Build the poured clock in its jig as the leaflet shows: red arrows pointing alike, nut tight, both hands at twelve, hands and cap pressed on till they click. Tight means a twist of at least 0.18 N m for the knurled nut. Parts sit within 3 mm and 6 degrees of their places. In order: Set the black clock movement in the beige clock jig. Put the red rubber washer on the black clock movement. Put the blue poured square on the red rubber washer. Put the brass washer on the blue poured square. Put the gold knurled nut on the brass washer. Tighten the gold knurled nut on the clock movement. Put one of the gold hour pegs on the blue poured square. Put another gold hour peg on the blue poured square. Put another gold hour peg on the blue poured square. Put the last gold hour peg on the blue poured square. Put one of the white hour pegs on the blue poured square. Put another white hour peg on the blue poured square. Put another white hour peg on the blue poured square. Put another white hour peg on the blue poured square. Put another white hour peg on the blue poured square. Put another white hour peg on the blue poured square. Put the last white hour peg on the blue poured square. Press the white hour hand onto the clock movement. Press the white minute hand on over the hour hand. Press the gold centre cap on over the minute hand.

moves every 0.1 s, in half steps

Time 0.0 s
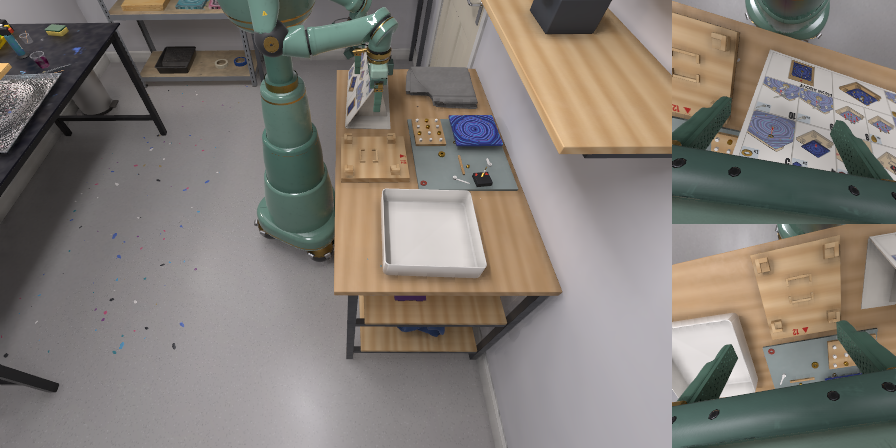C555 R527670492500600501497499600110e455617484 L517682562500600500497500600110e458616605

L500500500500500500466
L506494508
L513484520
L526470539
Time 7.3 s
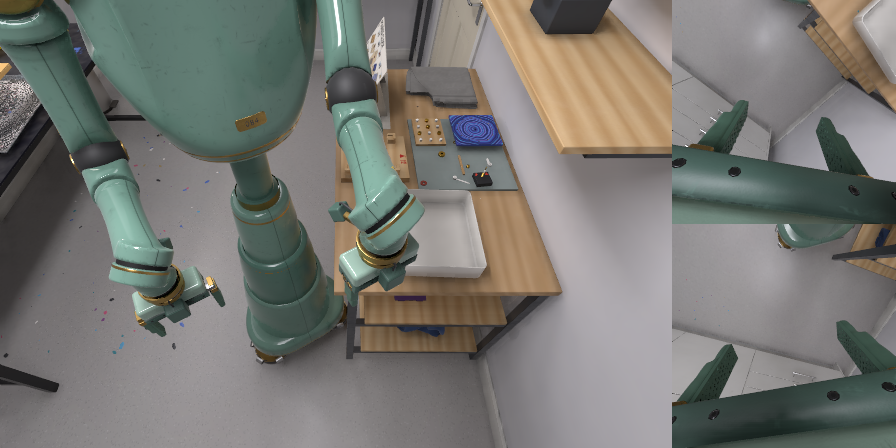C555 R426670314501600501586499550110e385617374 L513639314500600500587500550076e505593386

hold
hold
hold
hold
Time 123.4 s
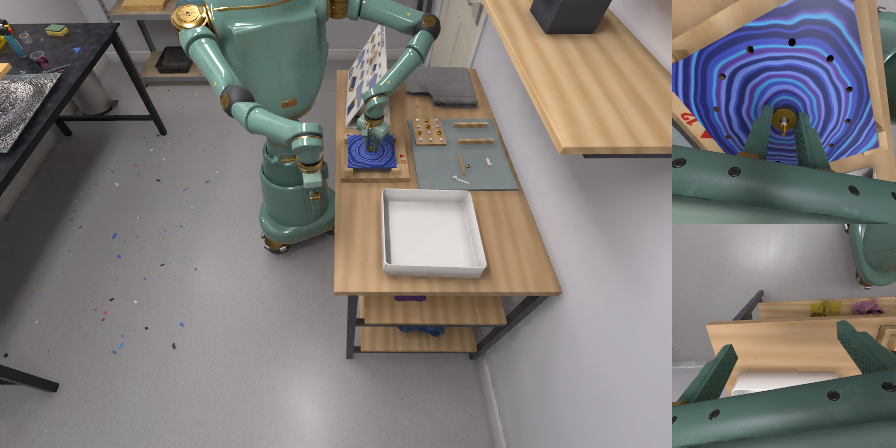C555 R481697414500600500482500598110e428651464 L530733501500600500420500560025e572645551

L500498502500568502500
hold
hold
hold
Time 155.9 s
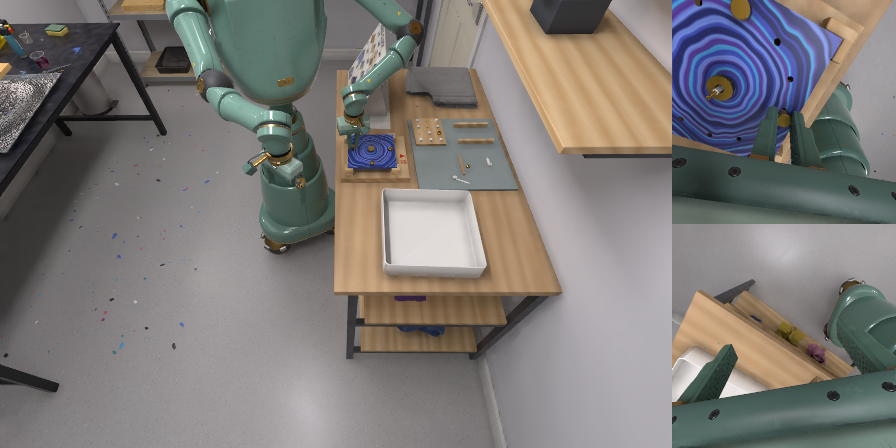C555 R463686411500600500423500564110e415640465 L512730501500600500402500480015e559649550

L498510500
L500510500
L500510502
L500512502
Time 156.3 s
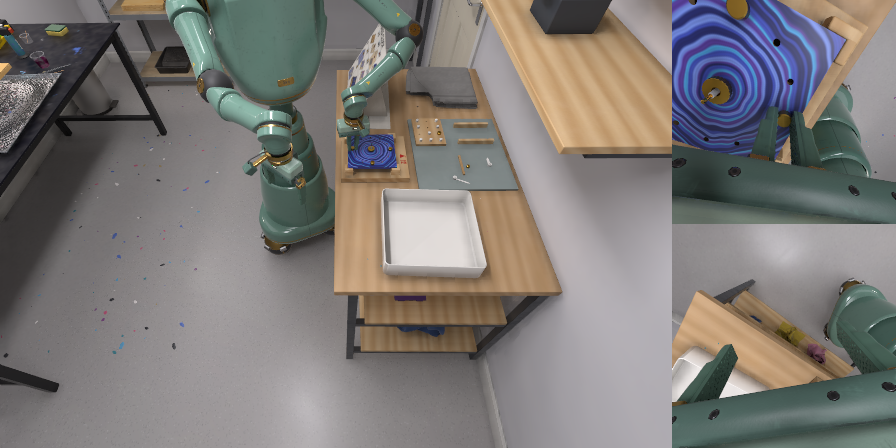C555 R463686411500600500423500564110e415640465 L512732501500600500402500480015e559650550

L498508502
L498504502
L500500500
hold
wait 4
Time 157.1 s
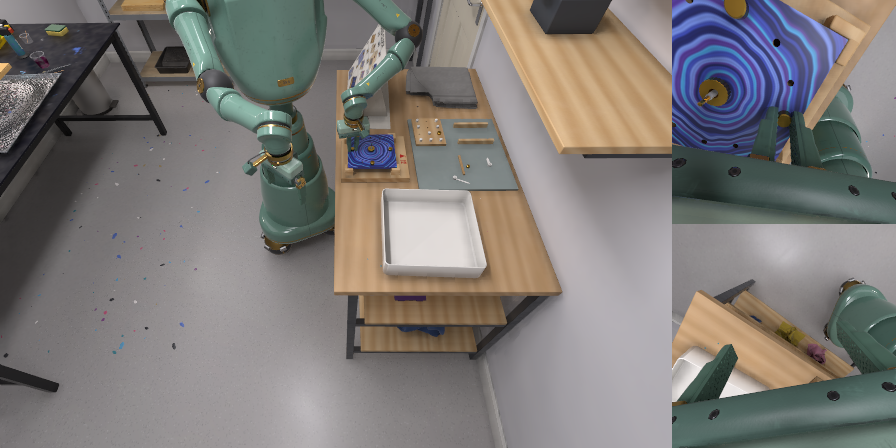C555 R463686411500600500423500564110e415640465 L512733501500600500402500480015e558651550

L500500502500500500516
hold
hold
L498498500
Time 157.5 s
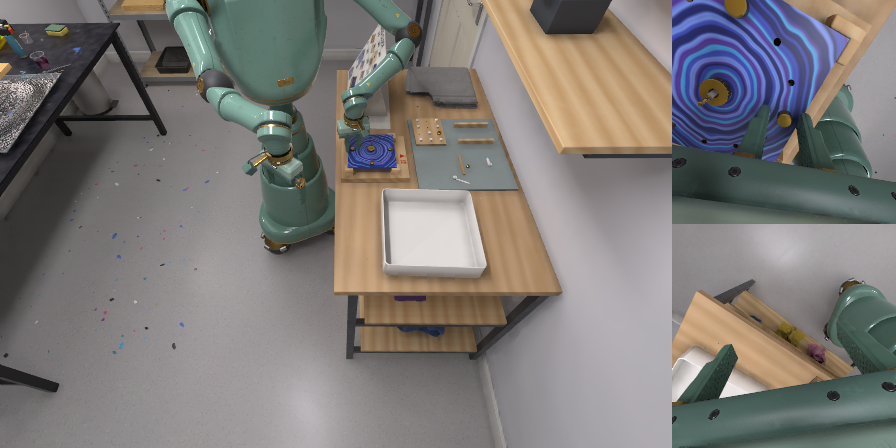C555 R463686411500600500423500564110e415640465 L512733501500600500402500480031e558651550

L500492502
L504474504500498500500
L518460513500490500500
L545456532500480500500
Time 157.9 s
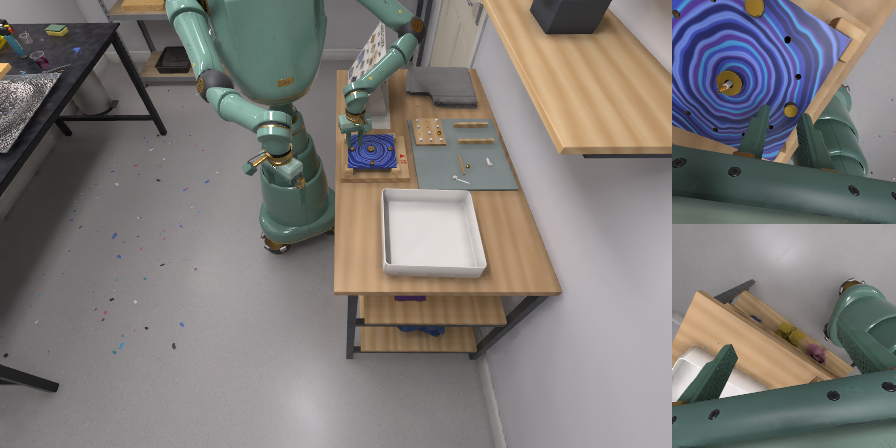C555 R463686410500600500423500564110e415640465 L515727503500600500403500475031e561648552

L574458545500468500500
L598466552502456500500
L616476550502448500500
L626486541502442500500
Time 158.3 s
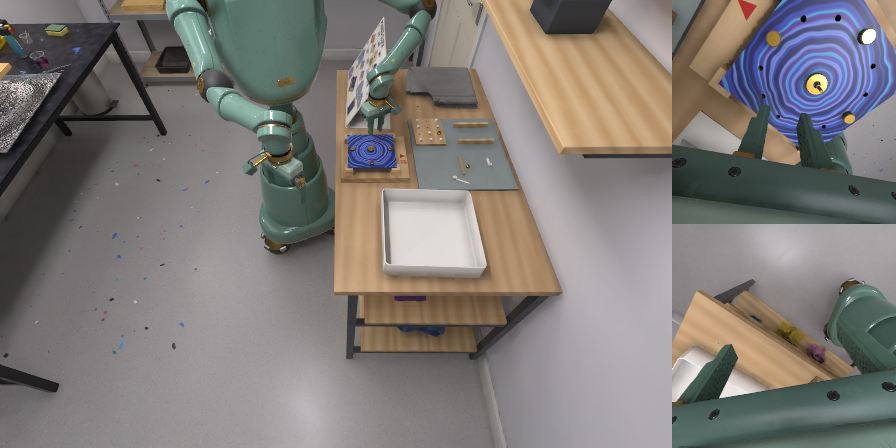C555 R463686411500600500423500564110e415640465 L537721514500600500417500444031e570638569

L629496533500438498500
L629504527500438498500
L633512527500438500500
L631518527502438500500
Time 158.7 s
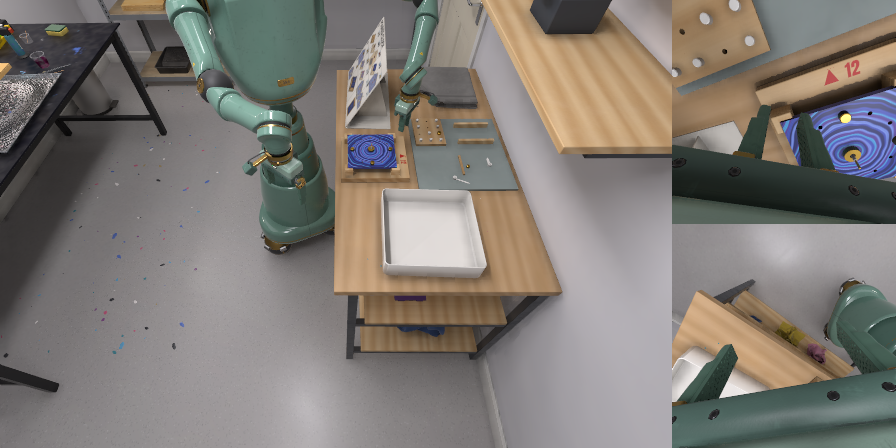C555 R463686411500600500423500564110e415640465 L565722520499600500451500413031e573631581

L629520527502440498500
L617522530500448498500
L605522534500456498500
L591522537500464498500
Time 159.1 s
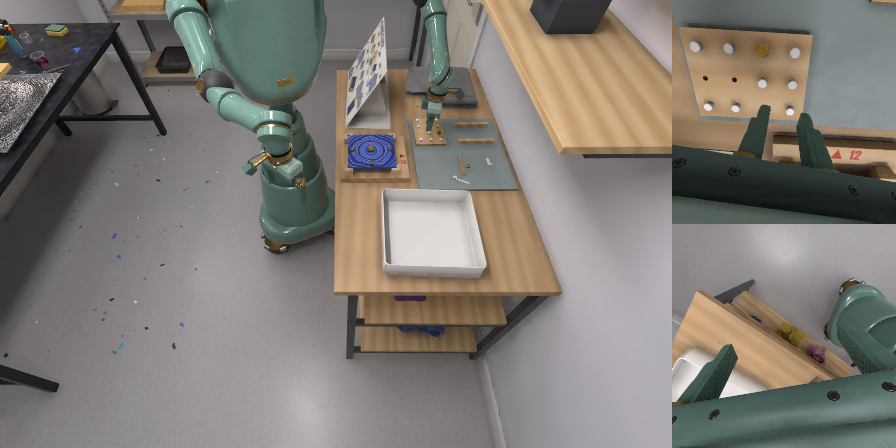C555 R463686411500600500423500564110e415640465 L590727526499600500486500401031e573631584

L575522533500472498500
L559520530500478498500
L543520524500484498500
L525522519500490498500
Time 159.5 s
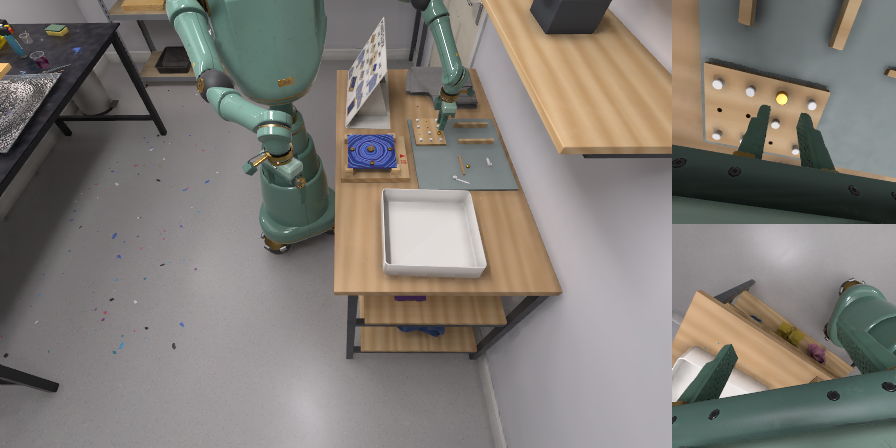C555 R463686411500600500423500564110e415640465 L601732532500600500501500400031e572633583

L512520510
hold
L500502500500500500500
hold
hold
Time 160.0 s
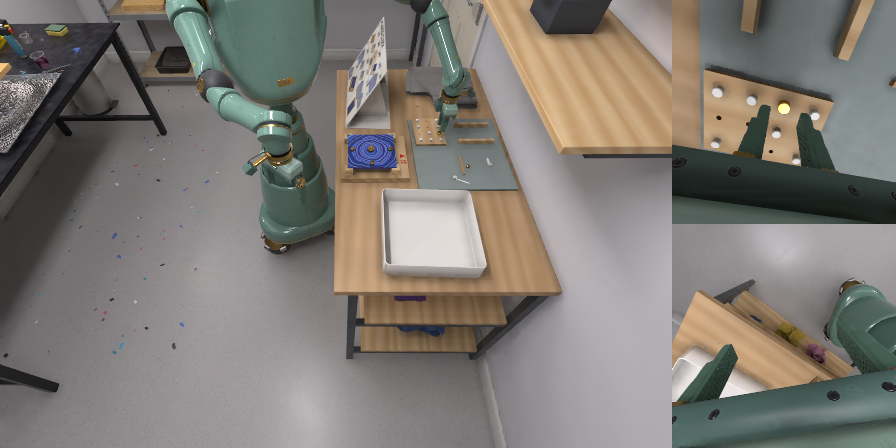C555 R463686411500600500423500564110e415640465 L602734533500600500502500400031e572635582

L498512500
L498524500
L498528500
L498524500e495512484
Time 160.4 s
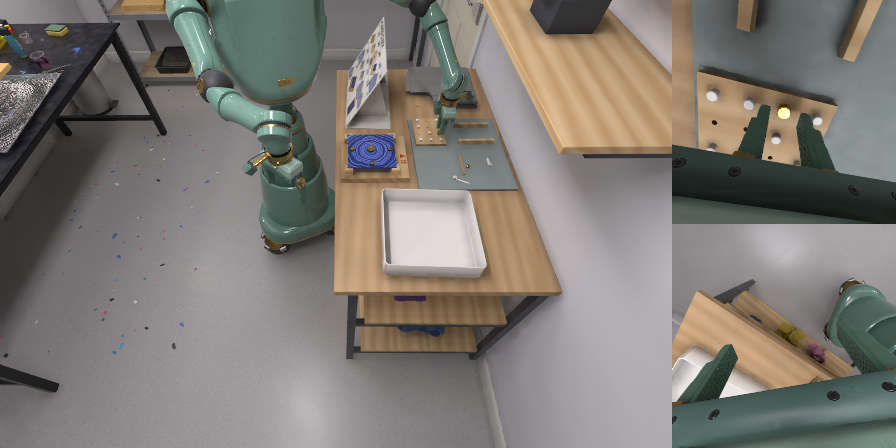C555 R463686411500600500423500564110e415640465 L602737533500600500502500400031e571637580

L500520502e497508486
L500514500
L500508500
hold
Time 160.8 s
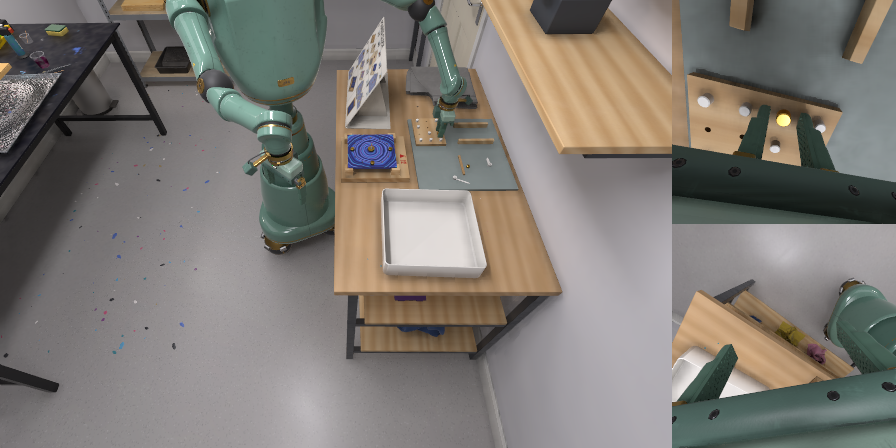C555 R463686411500600500423500564110e415640465 L602742533500600500502500400031e570639578

hold
hold
L500498502500500500477
hold
hold
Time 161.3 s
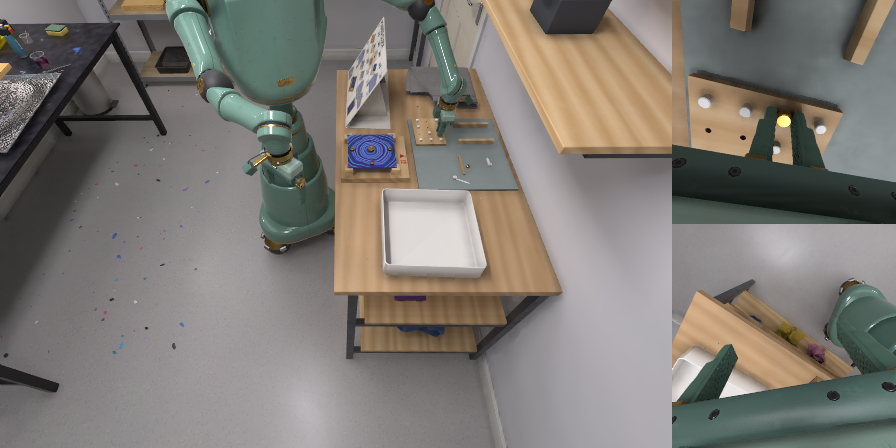C555 R463686411500600500423500564110e415640465 L602741533500600500502500400015e570639578

hold
L498492500
L498478500
L488466498500508500500
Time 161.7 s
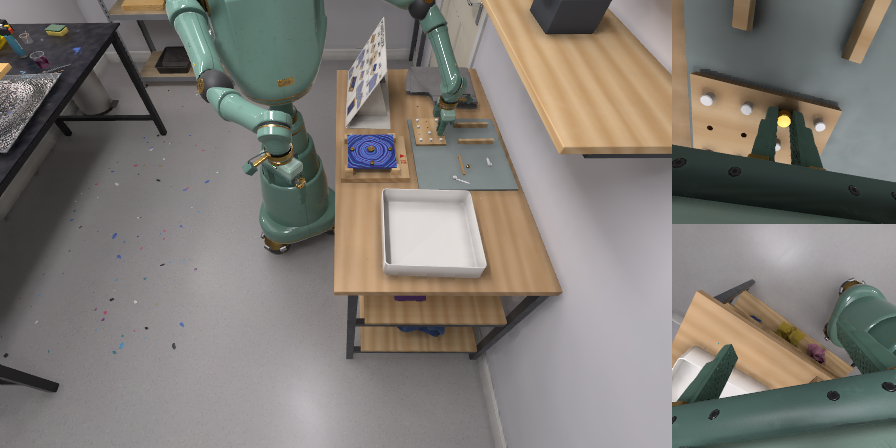C555 R463686411500600500423500564110e415640465 L602740533500600500502500400015e571638579

L468458497500518500500
L444456494500528500500
L422458491500540502500
L401462488500552502500
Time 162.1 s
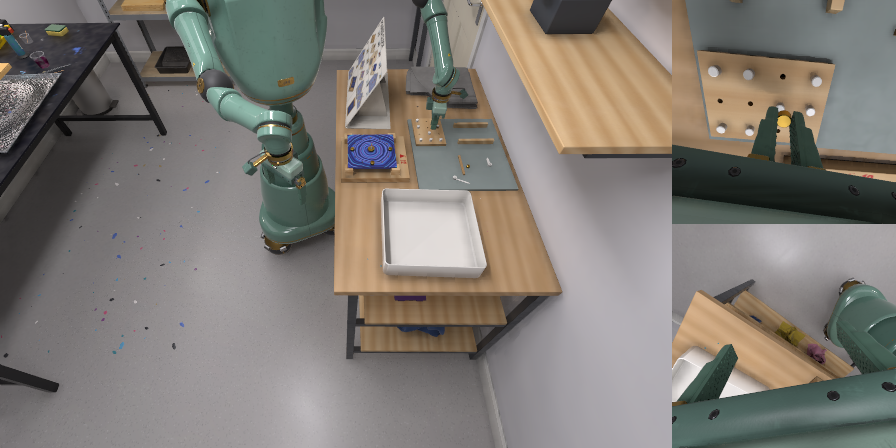C555 R463686411500600500423500564110e415640465 L591731531501600500482500402015e573631586

L389468484500562502500
L385472480500568502500
L383478478500572502500
L385484478500570502500
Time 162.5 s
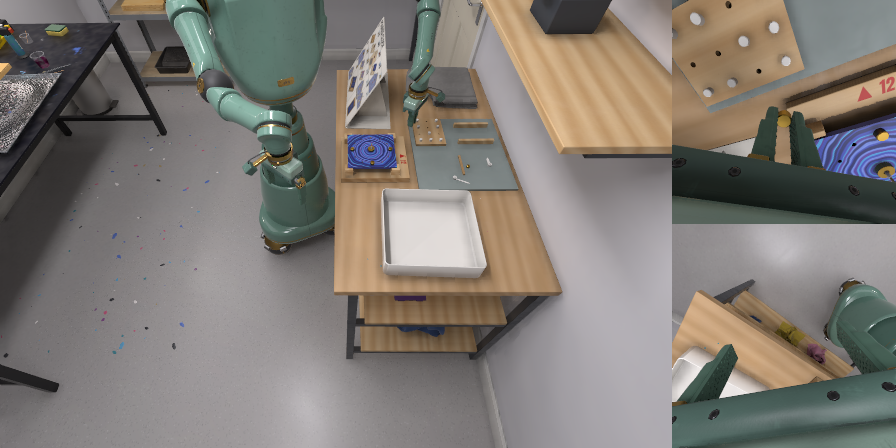C555 R463686411500600500423500564110e415640465 L567725527501600500438500421015e573629588

L387488476500568502500
L397492476500562502500
L405496477500552502500e494522456
L415502481500542502500
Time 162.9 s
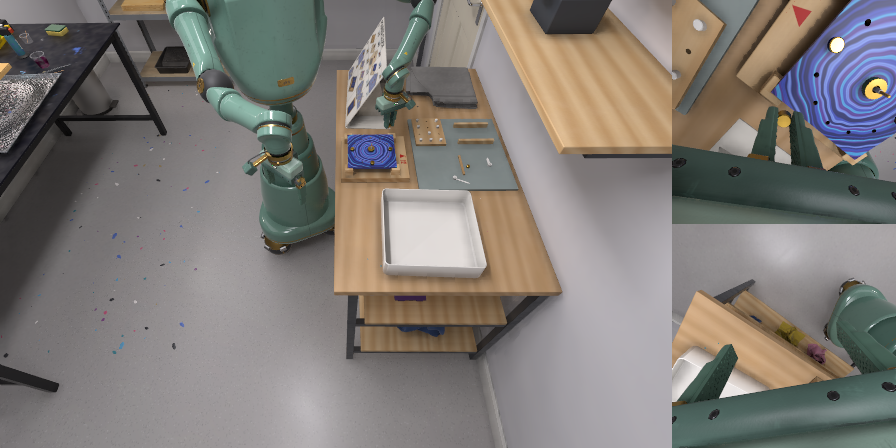C555 R463686411500600500423500564110e415640465 L545723522500600500410500457015e572634581

L425506485500536500500
L438510488500528500500
L452514492500520500500
L468520495500514502500
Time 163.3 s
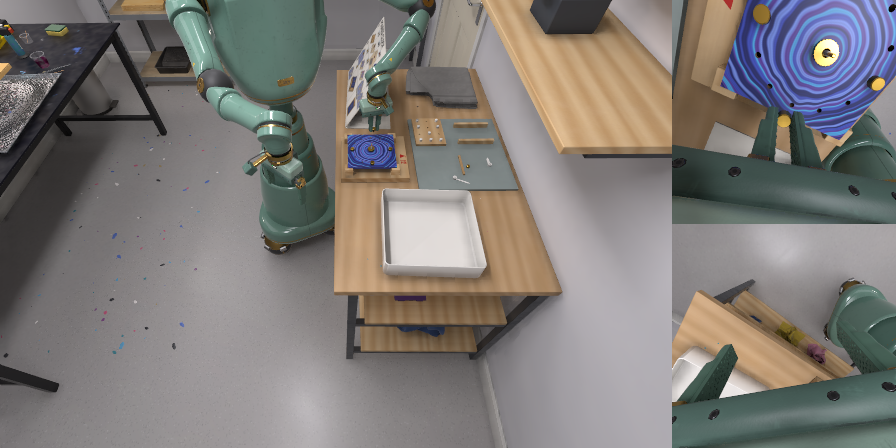C555 R463686411500600500423500564110e415640465 L532725520500600500403500477015e570639573

L486522499
L496516500
L500508500
hold
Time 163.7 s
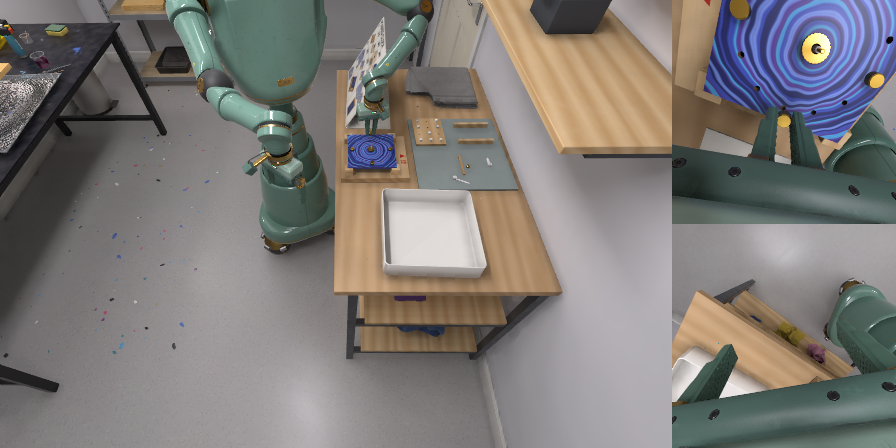C555 R463686411500600500423500564110e415640465 L530729519499600500402500480015e569641571

hold
hold
Le504492492
Le507480480
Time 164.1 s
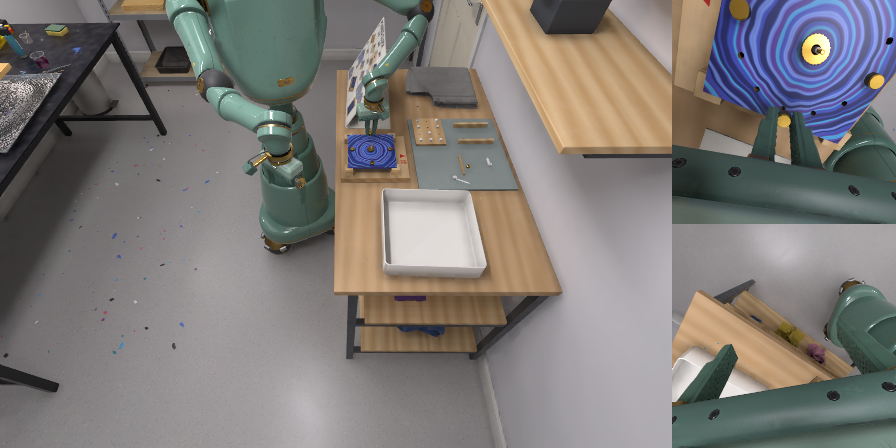C555 R463686411500600500423500564110e415640465 L530729519500600500402500480015e569641571

Le509470472
L498498500e507466468
L498498502e505466466
Le505464464
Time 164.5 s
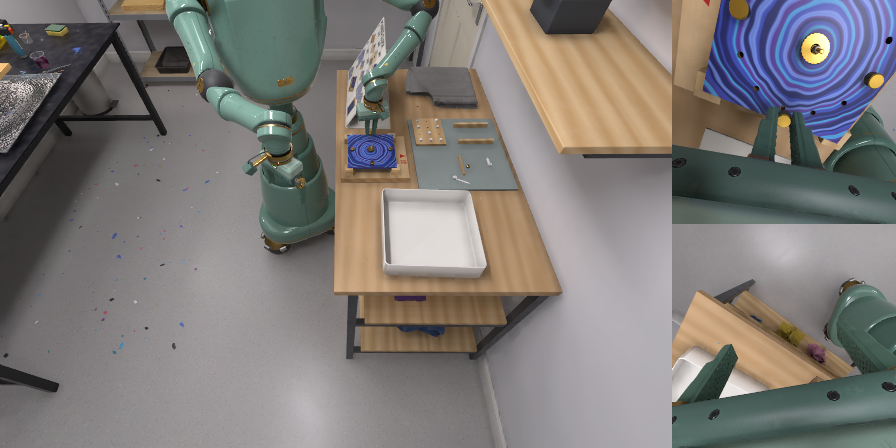C555 R463686411500600500423500564110e415640465 L530729519500600500402500480015e571634564

Le503466464
Le499468462
hold
hold
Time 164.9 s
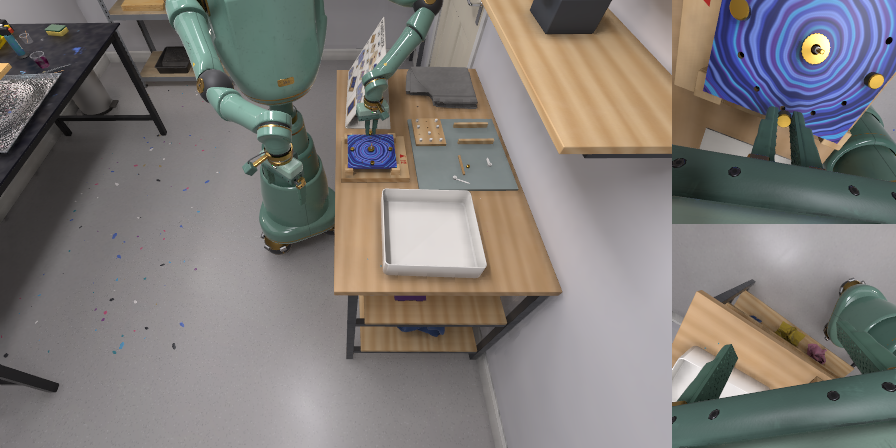C555 R463686410500600500423500564110e415640465 L530729519500600500402500480015e571628558

hold
L500502500
L502506500
L504508498
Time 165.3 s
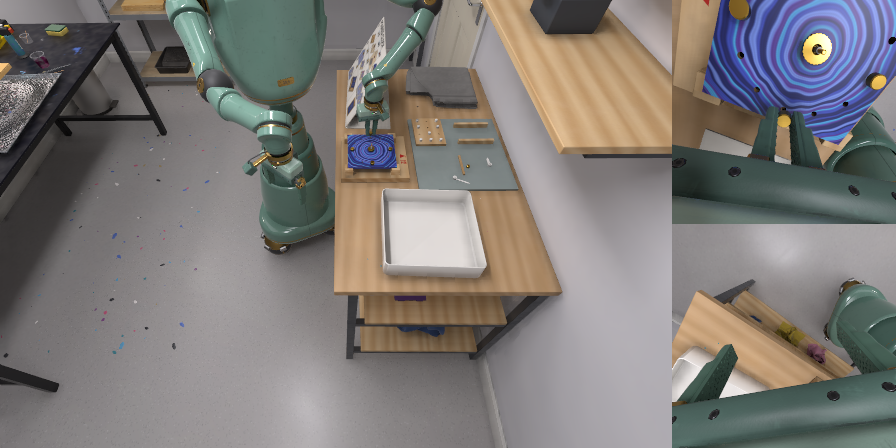C555 R463686411500600500423500564110e415640465 L530730519500600500402500480015e571628558

L502508500e498512506
L500508500e498514506
L500510502e498512502
L500510500e498508498
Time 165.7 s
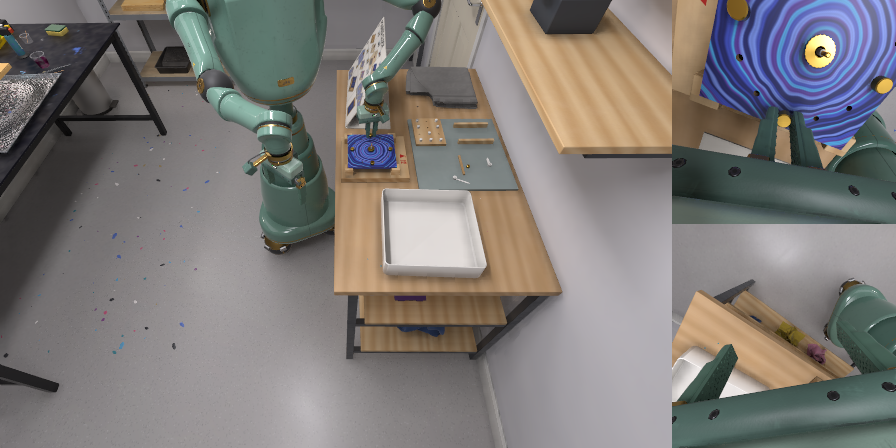C555 R463686411500600500423500564110e415640465 L531732519500600500402500480015e571631558

L500510500
L500508500
hold
hold
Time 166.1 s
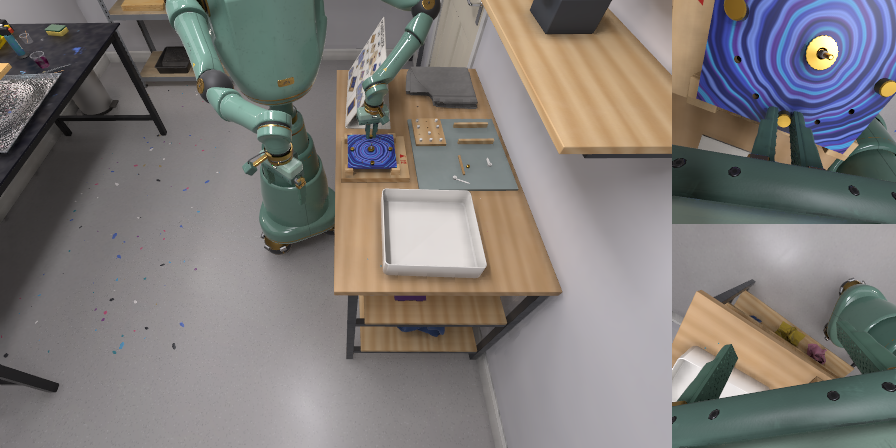C555 R463686411500600500423500564110e415640465 L531733519500600500402500480015e570632558

L498500502500500500514
hold
hold
L500500500
L502496500
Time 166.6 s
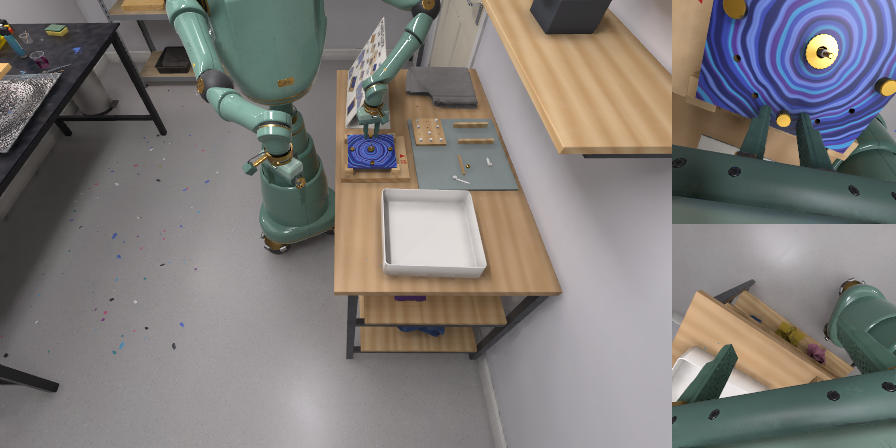C555 R463686411500600500423500564110e415640465 L531733519500600500402500480029e570632558

L506482502500498500500
L514468505500490500500
L544470510500474500500
L577480517500460498500
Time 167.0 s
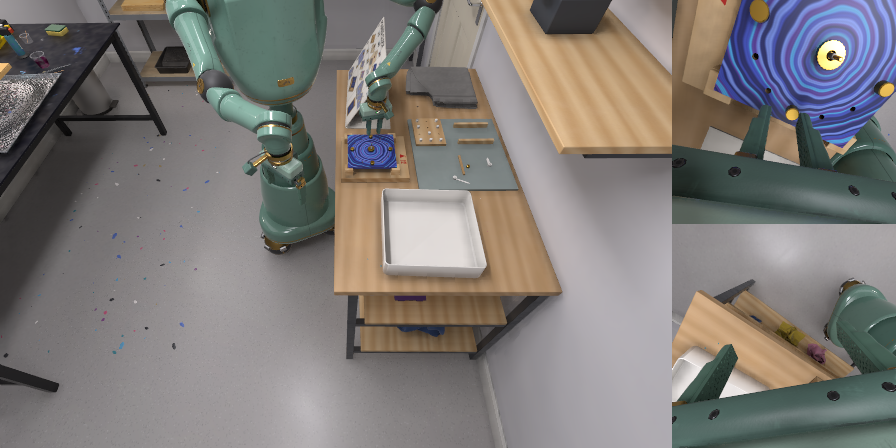C555 R463686411500600500423500564110e415640465 L533729520500600500403500475029e572628563

L599494520502446498500
L609502518502434500500
L611506512500428500500
L610506508500430498500
